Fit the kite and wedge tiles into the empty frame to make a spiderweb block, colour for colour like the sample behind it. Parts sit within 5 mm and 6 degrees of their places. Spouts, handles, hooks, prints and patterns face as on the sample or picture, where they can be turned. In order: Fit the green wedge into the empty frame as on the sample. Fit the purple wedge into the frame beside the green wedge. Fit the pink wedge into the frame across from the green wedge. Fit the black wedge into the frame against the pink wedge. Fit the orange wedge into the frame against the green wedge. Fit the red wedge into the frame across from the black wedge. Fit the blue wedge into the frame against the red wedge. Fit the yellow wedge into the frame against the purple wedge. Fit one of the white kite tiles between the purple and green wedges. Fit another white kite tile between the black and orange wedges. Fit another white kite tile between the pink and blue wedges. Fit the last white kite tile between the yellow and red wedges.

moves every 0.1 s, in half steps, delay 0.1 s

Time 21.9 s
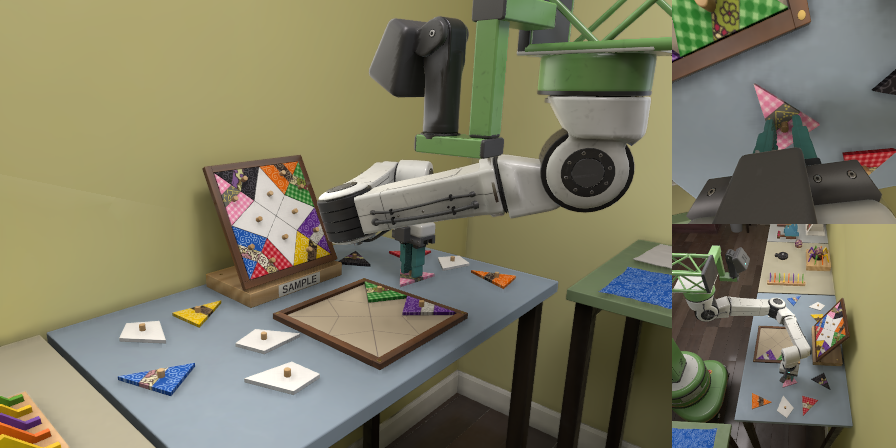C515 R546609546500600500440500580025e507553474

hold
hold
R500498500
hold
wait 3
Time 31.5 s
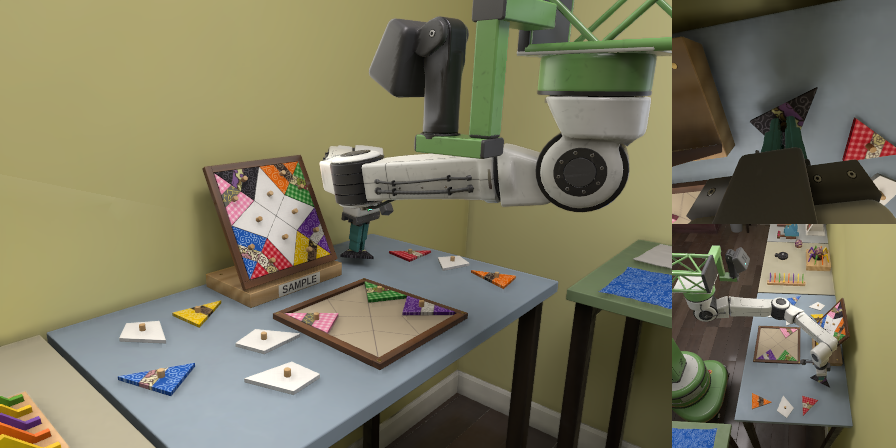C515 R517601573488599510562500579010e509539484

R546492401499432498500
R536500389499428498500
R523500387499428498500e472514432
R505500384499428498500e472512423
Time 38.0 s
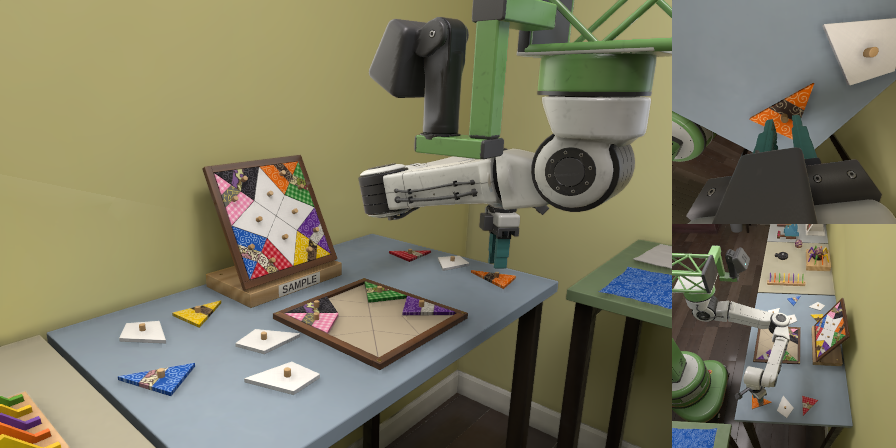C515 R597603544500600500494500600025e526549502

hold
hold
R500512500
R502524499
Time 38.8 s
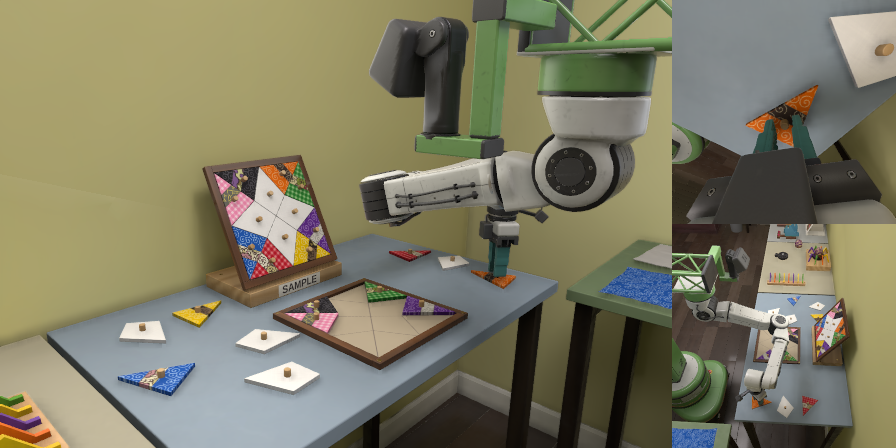C515 R597609544500600500494500600025e526553501

hold
R500500500500500500475
hold
hold
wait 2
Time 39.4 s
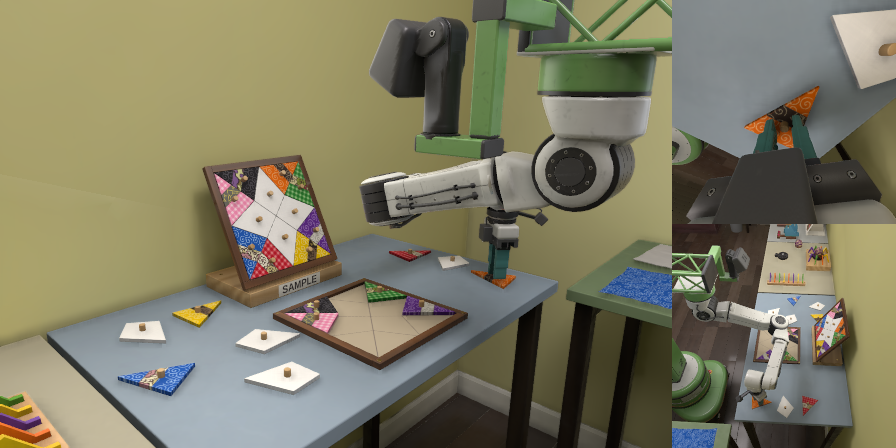C515 R597609544500600500494500600016e526553501

hold
hold
hold
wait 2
R497476500500502500500
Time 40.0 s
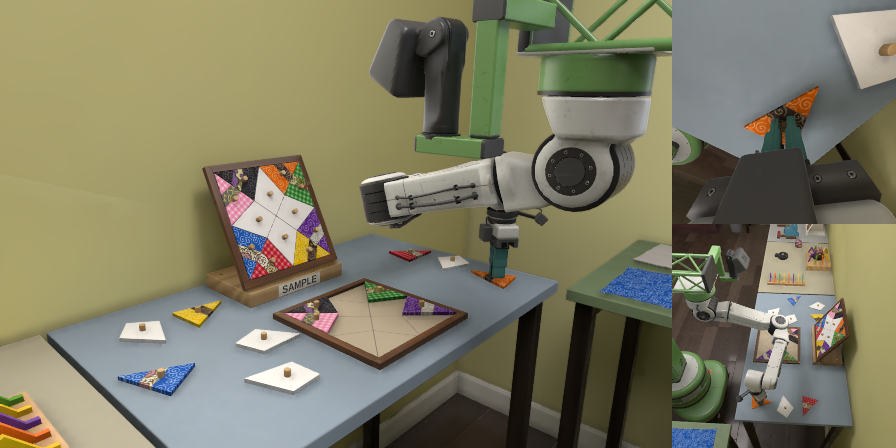C515 R597609544500600500494500600010e526553501

R489456496500504500500e489472499
R463450488500516500500e470466481
R432460477500526500500e449470454
R411474472500534500500e436476434
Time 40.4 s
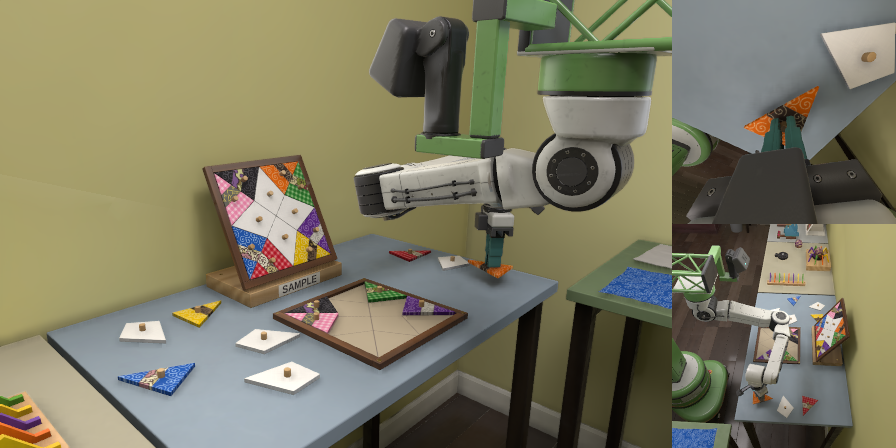C515 R589600541500600500504500600010e520547496

R403490468500538500500e437484422
R400498468498540501500e442488418
R399500469498540501500e447488416
R400500468500540500500e453486413
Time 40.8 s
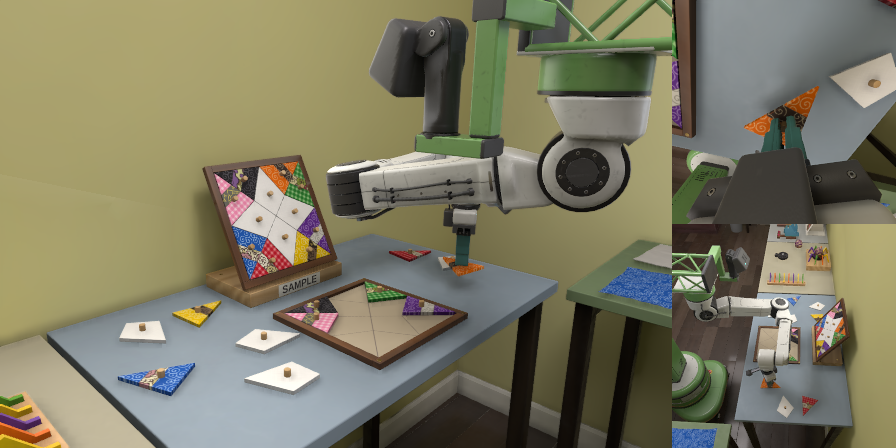C515 R568599535500600500532500595010e507544479

R400500468500540500500
R400498468500540500500
R400498468498540501500
R400500468498540501500e476486418
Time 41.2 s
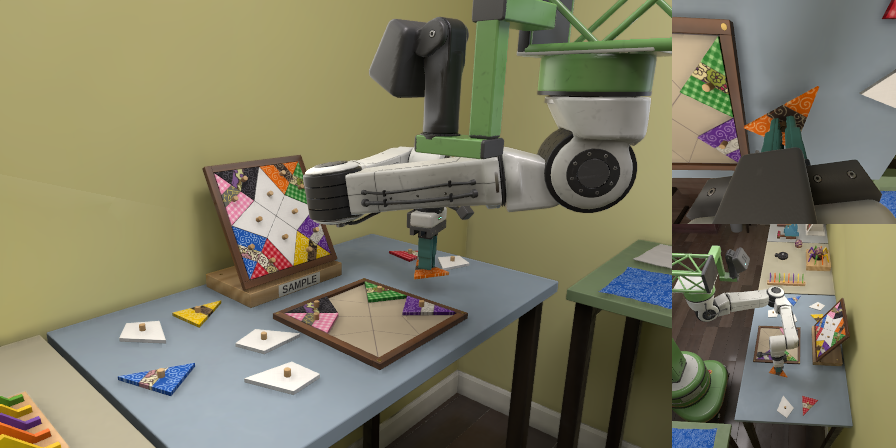C515 R547599528500600500558500581010e499542460

R399500469500540500500e481482421
R399500469500540500500e486486427
R400500468500540500500e490486431
R406504468501538502500
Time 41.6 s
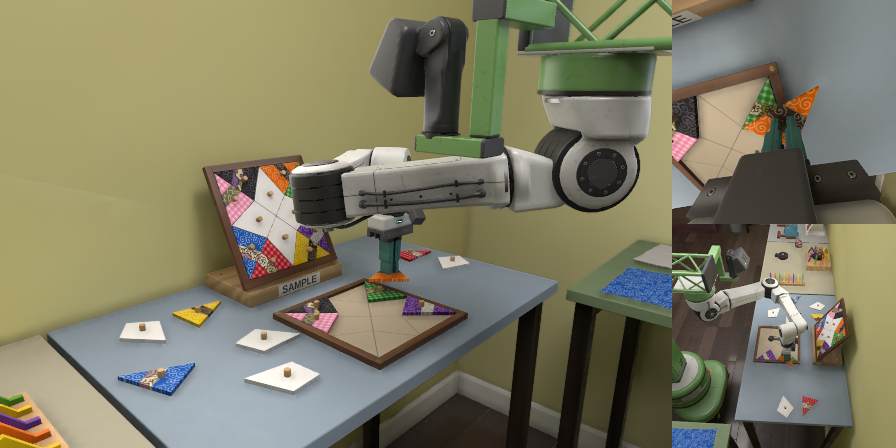C515 R525599522501600500579500561010e496539444

R412508473501534502500
R435520480498526501500
R460530487498516501500
R483522493
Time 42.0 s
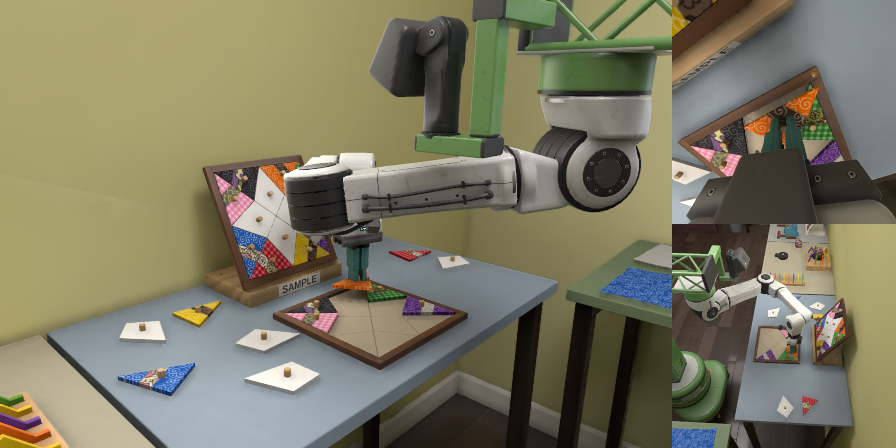C515 R511603517500600500589500545010e496540436

R496508498500502500500
hold
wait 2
R502502499
R502504499
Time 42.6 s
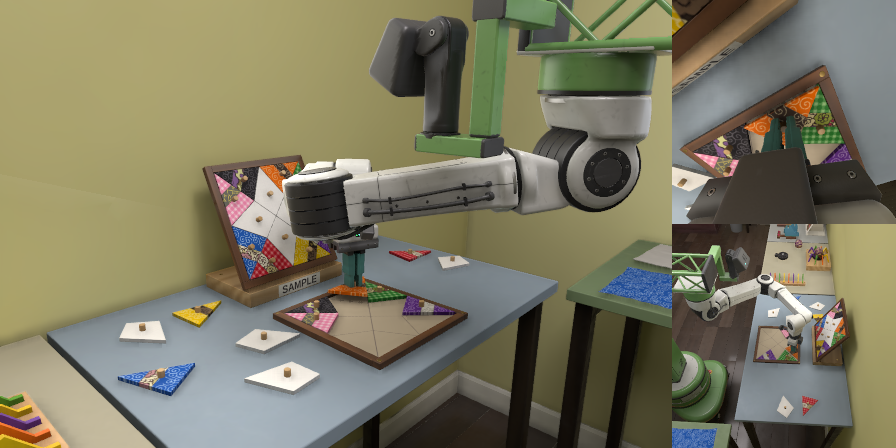C515 R511604517500600500590500544010e496541436

R500510500
R500512500
R501512502
R501508502
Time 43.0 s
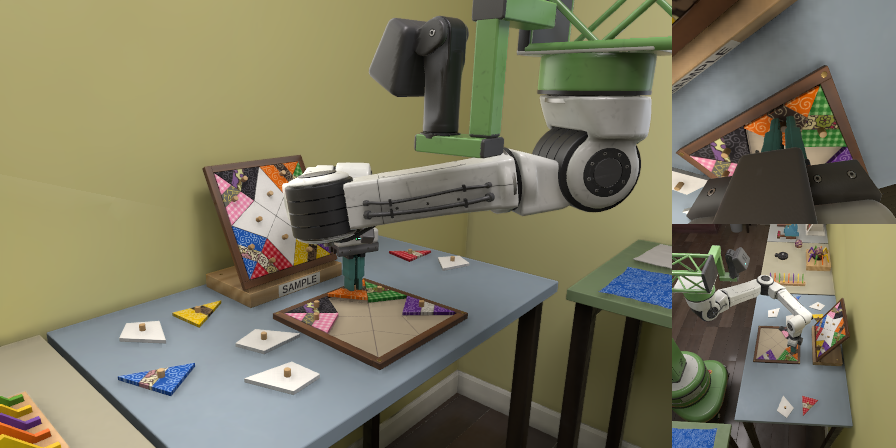C515 R511607517500600500590500544010e496542436

R501506502
hold
hold
R500498500500500500515
hold
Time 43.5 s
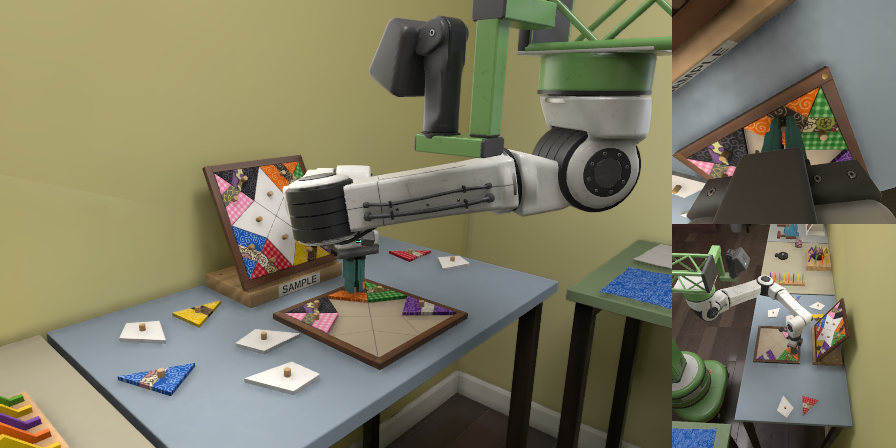C515 R511607517500600500590500544010e496543436

hold
hold
hold
hold
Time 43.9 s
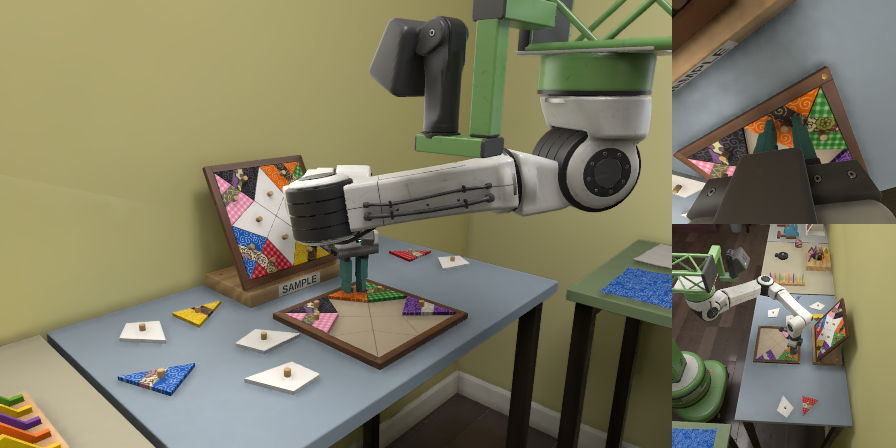C515 R511607517500600500590500544025e496543436

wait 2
R503480503e497484503
R508462512500496500500e495472510
R520456535501488502500
R536466562500478500500
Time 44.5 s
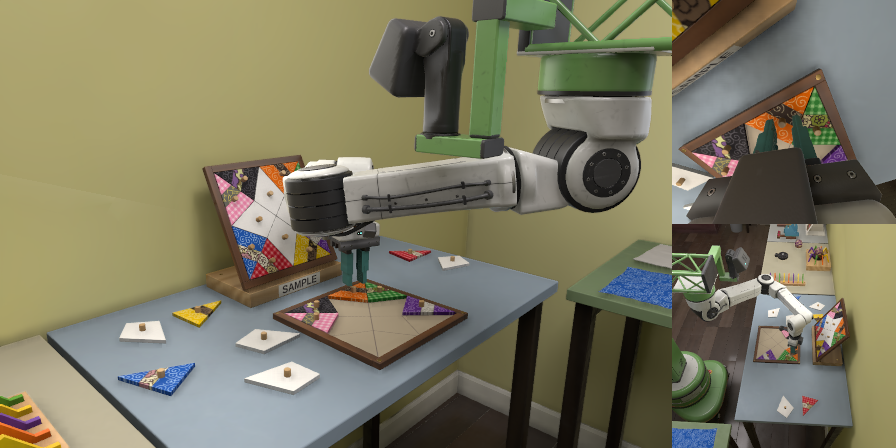C515 R513601520500600500588500548025e496539440

R549480582500472500500
R554492591500468500500e515498602
R553498594500466500500e522500603
R553500594500466500500e529504602
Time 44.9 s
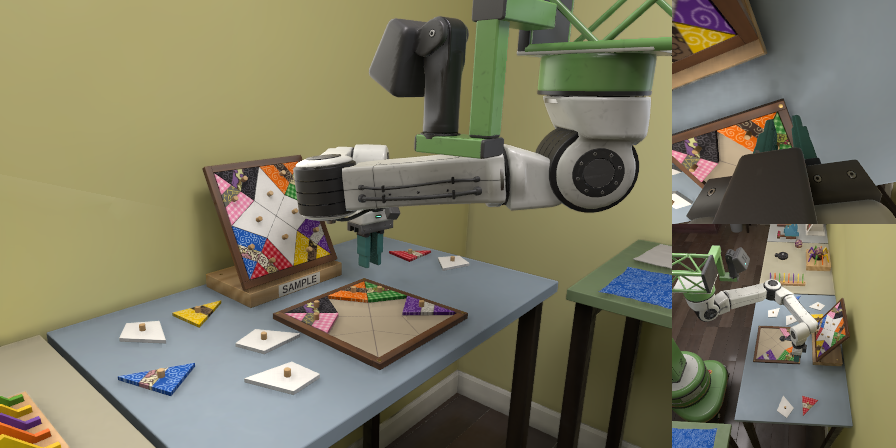C515 R523599539500600500575500566025e499538460

R553500594500468500500e535504600
R555500596501468502500e540500598
R555498596503466500500e545496594
R555498593503466500500
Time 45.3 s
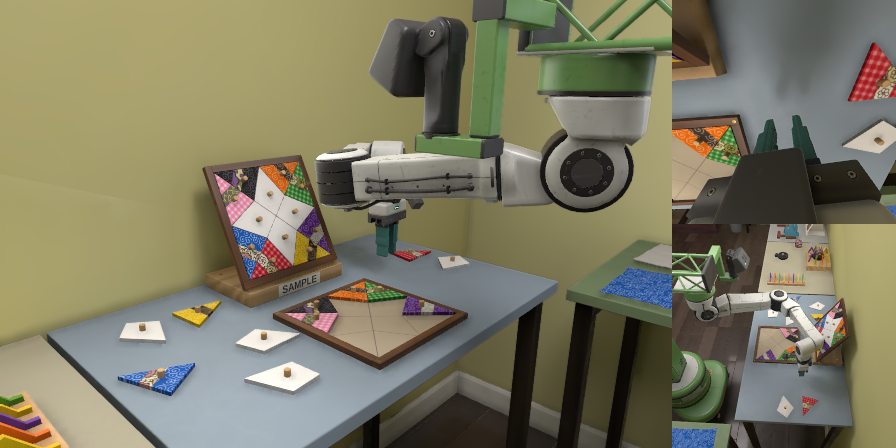C515 R535599559500600500557500582025e507538481

R553500594501466502500
R555500593500468500500
R551502588500470500500
R546506579503472500500e566494572
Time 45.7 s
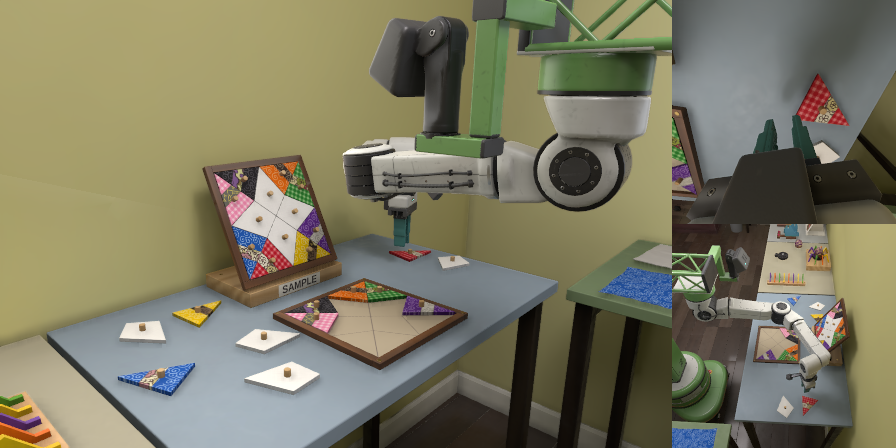C515 R546599578500600499535501594025e521539500

R534516560503478500500
R520520538501486502500
R507516517
R502506506
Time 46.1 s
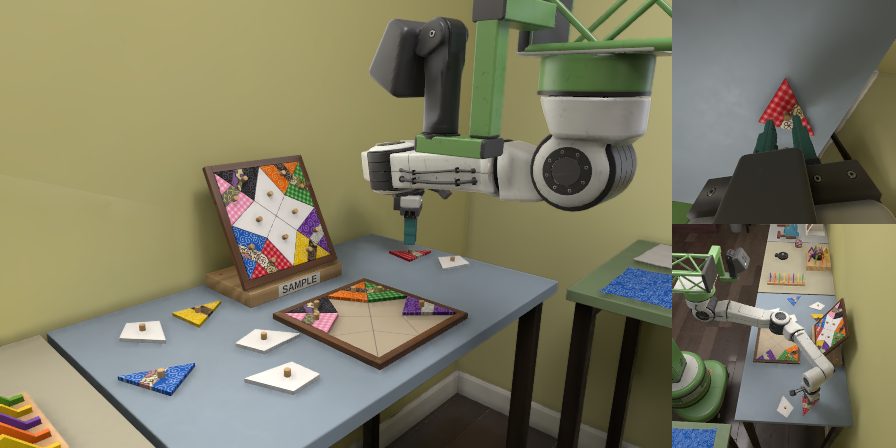C515 R551602588500600499524501597025e530539508

R500500500502500499500
hold
hold
R500512500
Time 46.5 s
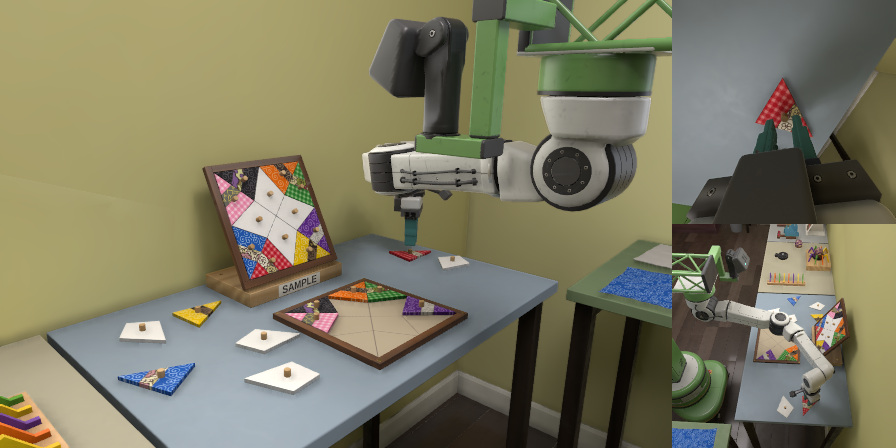C515 R551603588500600500524500597025e530539508

R500524503
R501530502
R501526502
R500516500
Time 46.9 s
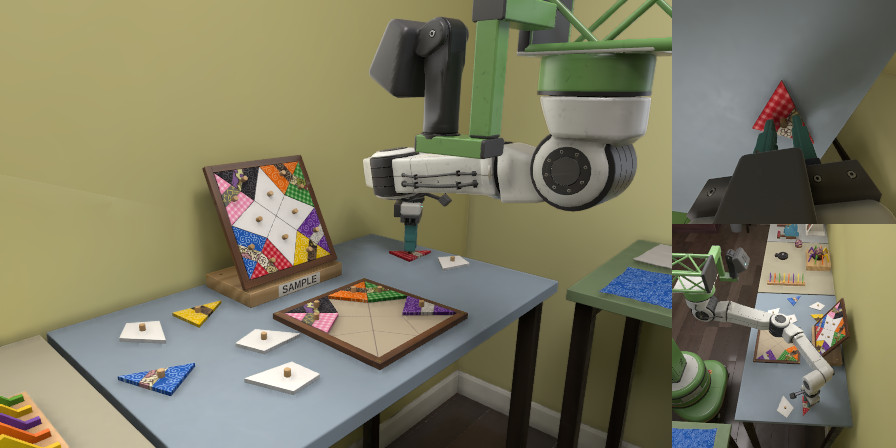C515 R552608588500600500524500597025e531542508

hold
hold
R500500500500500500476
hold
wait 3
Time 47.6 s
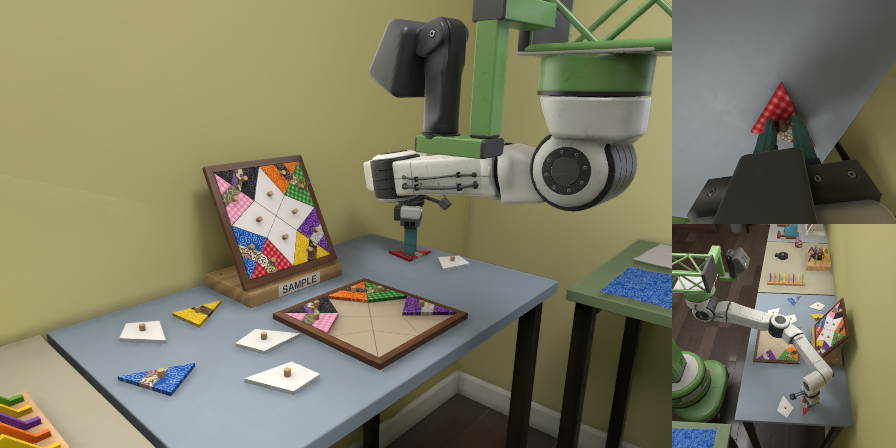C515 R551609588500600500524500597024e531543508

hold
hold
hold
hold
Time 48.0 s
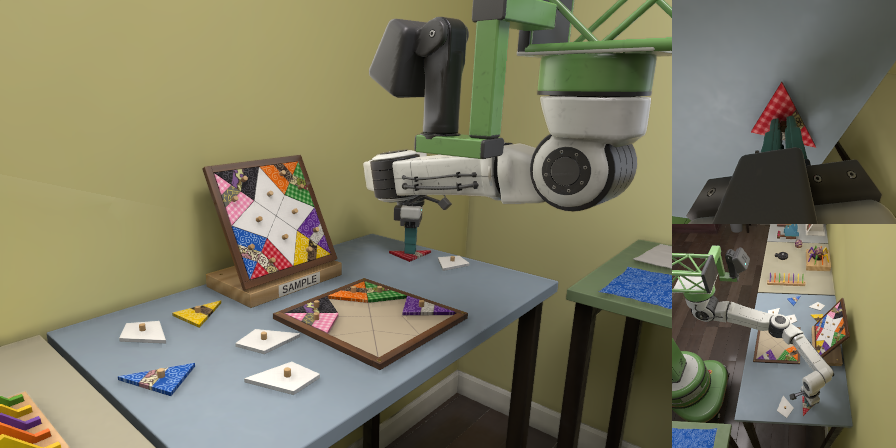C515 R551609588500600500524500597010e531543508

hold
R500478497
R498458489500506500500
R492450464500520500500
R487458434500536500500e440476449
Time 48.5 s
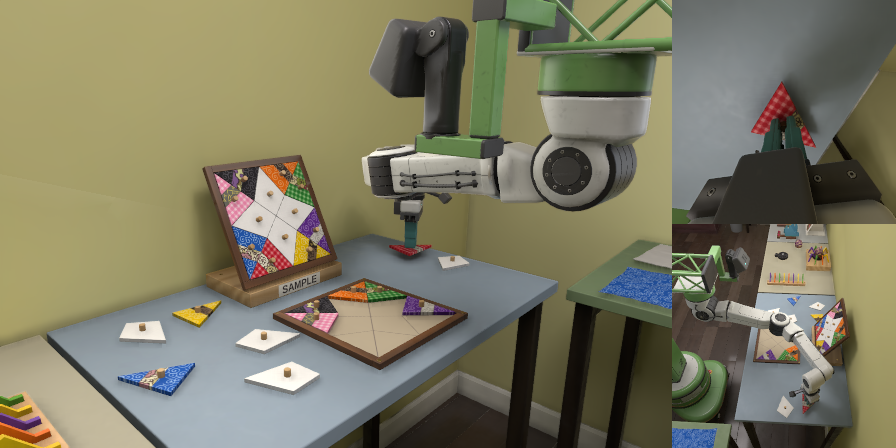C515 R551602585500600500531500595010e527540506

R480472411500548500500
R478488397499556498500
R479500391497560500500
R479500391497560500500
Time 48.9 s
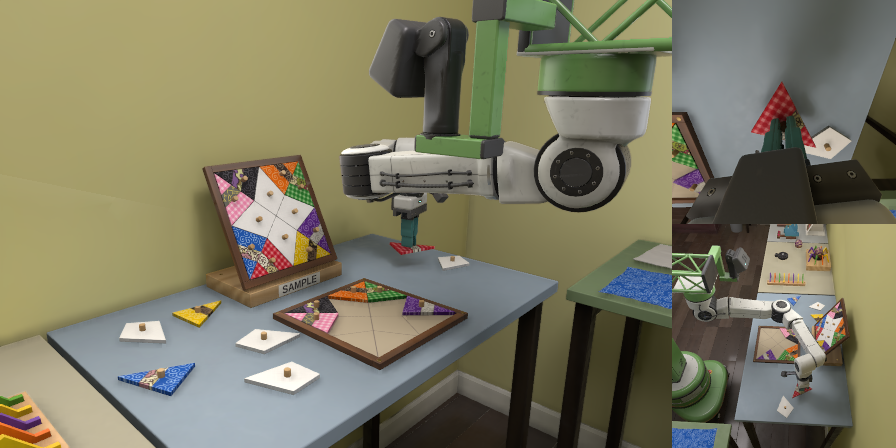C515 R546599565500600501564500577010e512539489

R479500391499560498500e445498407
R477500389499562498500e450494403
R479500391498562501500e458494407
R479502391498560501500e465496406
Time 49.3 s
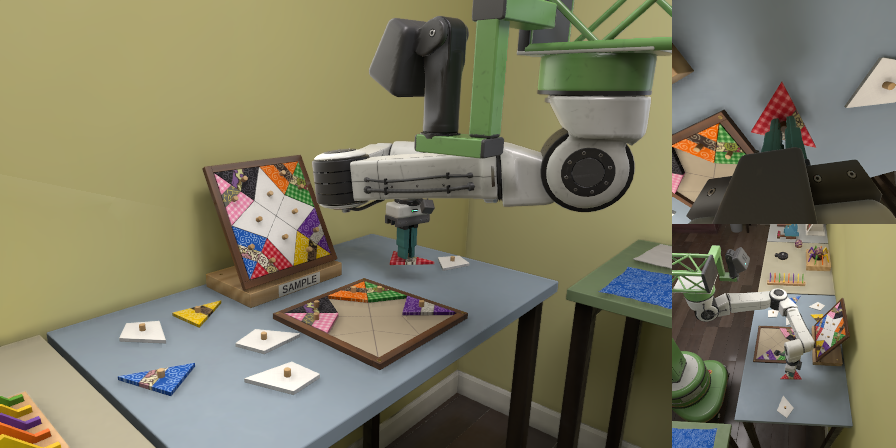C515 R542599542500600501591500542010e502538469

R479500391499560498500e468494397
R477500389499560498500
R476500391498560501500
R477500392498562501500
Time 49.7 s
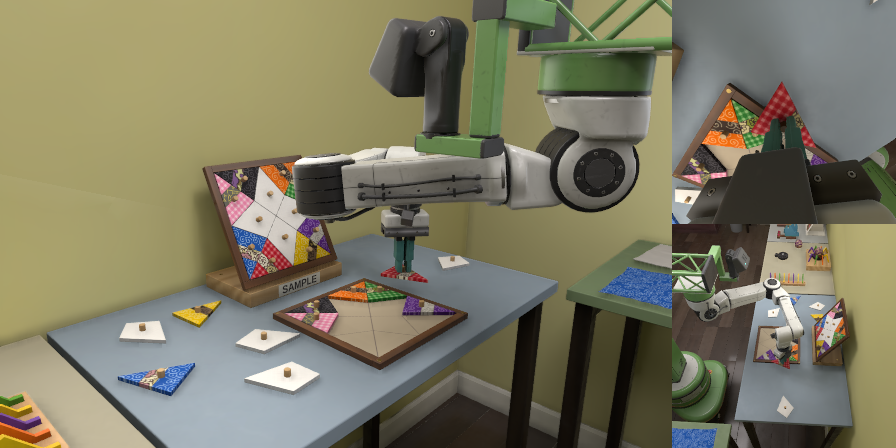C515 R537599519500600501600500500010e496537447

R477500392499562498500
R479500391499560498500e507518377
R480500392500558500500e515522372
R479500394498560501500e524514375
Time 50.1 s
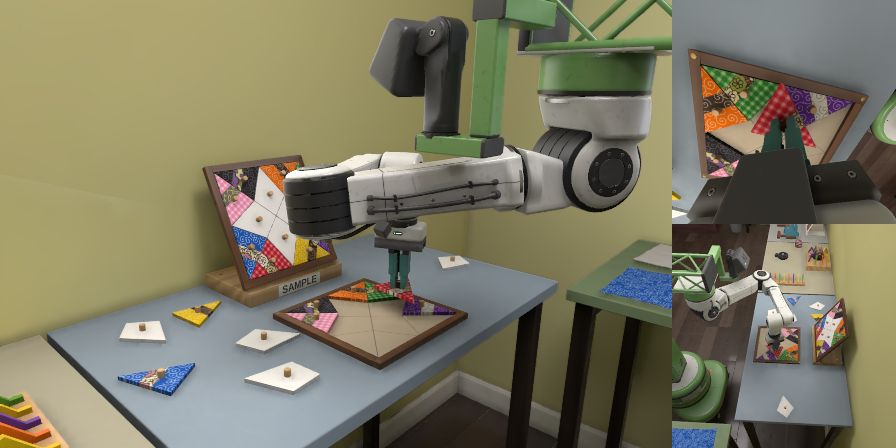C515 R532599496500600501590500457010e497539421

R477500392498560501500e535512370
R477500395500560500500e547506371
R478504399500556500500e556508376
R482510410497552500500e555502393
